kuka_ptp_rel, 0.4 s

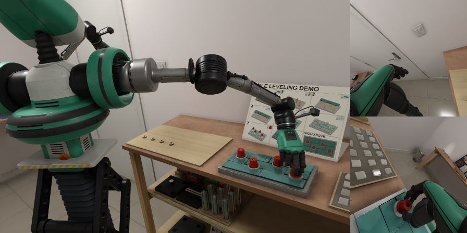R joints 89 95 -131 53 91 -82 137, 68 -769 918, 0 0 -100, -100 -4 0, 23, tips 13 28 124, 24 67 125, 6 65 124, -10 40 62, -21 39 56. L joints 85 19 -49 87 47 -107 47, 548 60 1295, 0 0 -100, -100 0 0, 96, tips 15 12 123, 21 -106 124, 4 -106 125, -13 -107 122, -28 -104 102. Torso joints 375. Base. Camera -705 -555 1412, 92 21 -33, 18 -97 -13

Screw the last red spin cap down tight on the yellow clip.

R: PTP_REL {A1 -10.06, A2 17.55, A3 11.98, A4 27.14, A5 -27.92, A6 20.43, A7 -21.02}
R: GRIP(30.2)
R: SET_thumb({thumb_x 0.1, thumb_y -2.6, thumb_z 0.1})
R: SET_index({index_x -0.2, index_y 2.6, index_z 0.1})
R: SET_middle({middle_x 0.0, middle_y 3.9, middle_z 0.1})
R: SET_little({little_x -0.8, little_y -0.3, little_z 1.6})
L: PTP_REL {A1 0.13, A2 -0.09, A3 0.01, A4 -0.10, A5 0.01, A6 -0.07, A7 -0.02}
